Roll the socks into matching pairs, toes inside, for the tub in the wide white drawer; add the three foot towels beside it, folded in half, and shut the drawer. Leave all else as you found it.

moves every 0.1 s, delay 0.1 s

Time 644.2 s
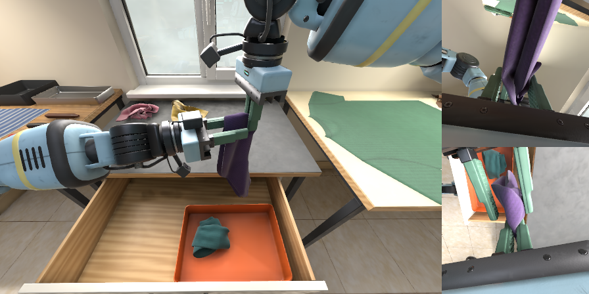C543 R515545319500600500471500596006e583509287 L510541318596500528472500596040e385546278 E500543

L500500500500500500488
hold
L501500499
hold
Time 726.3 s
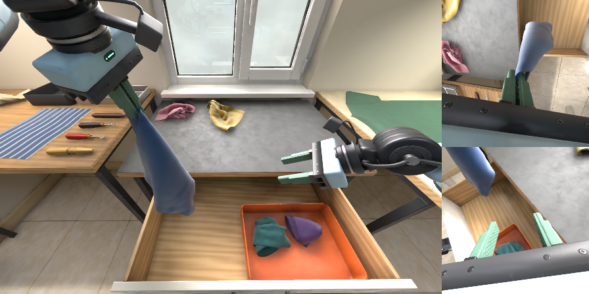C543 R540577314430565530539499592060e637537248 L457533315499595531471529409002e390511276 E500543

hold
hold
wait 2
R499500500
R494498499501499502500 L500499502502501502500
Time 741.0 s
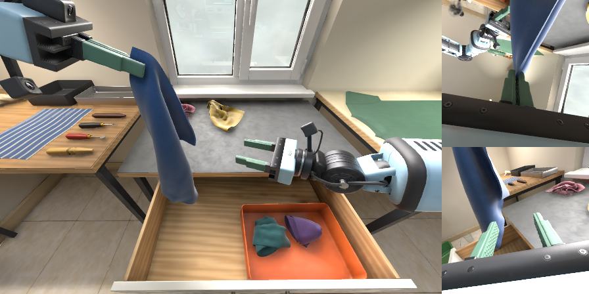C543 R512566322409512540541500591060e625530266 L466513316588544519479500598002e368525260 E500543

hold
hold
hold
hold
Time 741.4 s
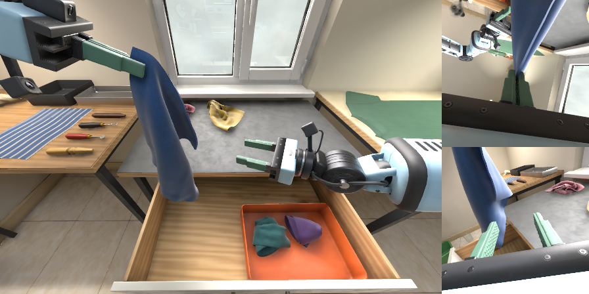C543 R512566322409512540541500591060e625530266 L466513316588544519479500598002e368524259 E500543

hold
hold
hold
hold
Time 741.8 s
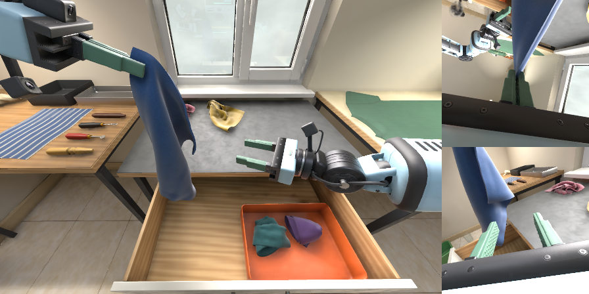C543 R512566322409512540541500591060e625530266 L466513316588544519478500598002e368524259 E500543

hold
hold
hold
hold
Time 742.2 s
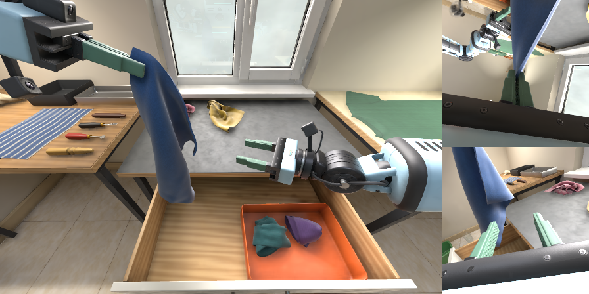C543 R512566322409512540541500591060e625530266 L466513316588544519478500598002e368524259 E500543

hold
hold
hold
hold
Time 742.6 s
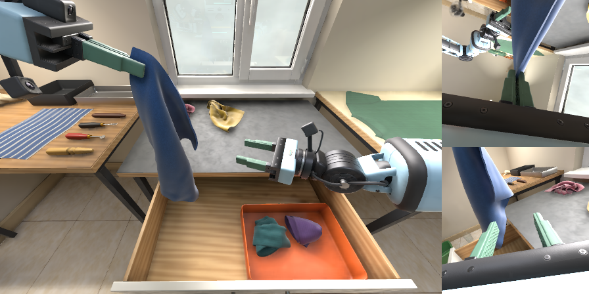C543 R512566322409512540541500591060e625530266 L466513316588544519478500598002e368524259 E500543

hold
hold
hold
hold
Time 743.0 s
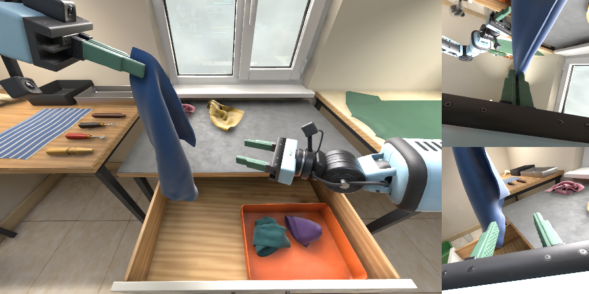C543 R512566322409512540541500591060e625530266 L466513316588544519478500598002e368524259 E500543

hold
hold
hold
hold
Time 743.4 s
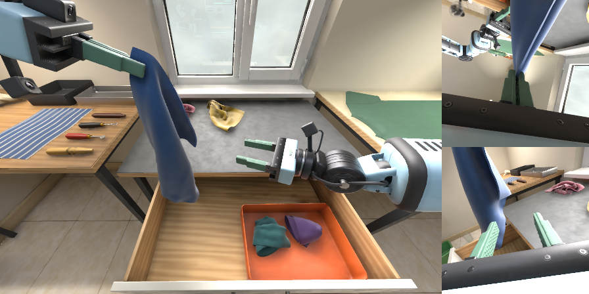C543 R512566322409512540541500591060e625530266 L466513316588544519478500598002e368524259 E500543

hold
hold
hold
hold
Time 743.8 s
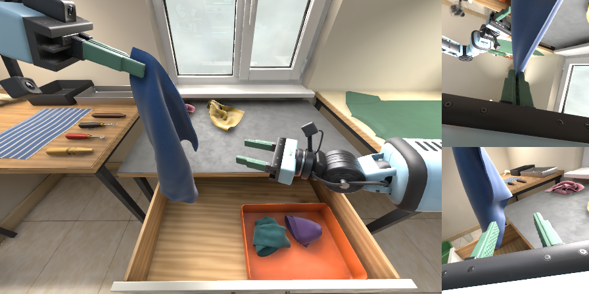C543 R512566322409512540541500591060e625530266 L466513316588544519478500598002e368524259 E500543

hold
hold
hold
hold
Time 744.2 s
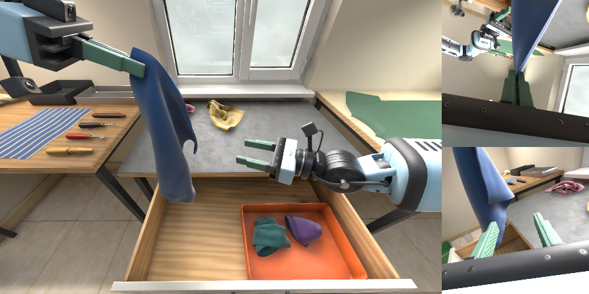C543 R512566322409512540541500591060e625530266 L466513316588544519478500598002e368524259 E500543

hold
hold
hold
hold
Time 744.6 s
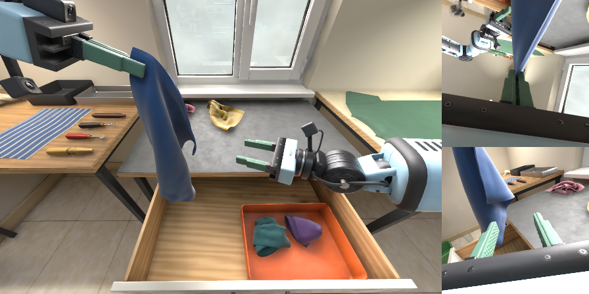C543 R512566322409512540541500591060e625530266 L466513316588544519478500598002e368524259 E500543

hold
hold
hold
hold
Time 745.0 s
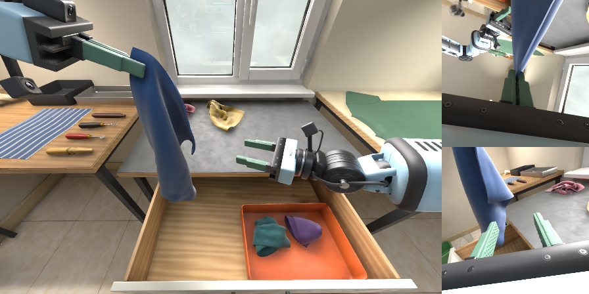C543 R512566322409512540541500591060e625530266 L466513316588544519478500598002e368524259 E500543

hold
hold
hold
hold
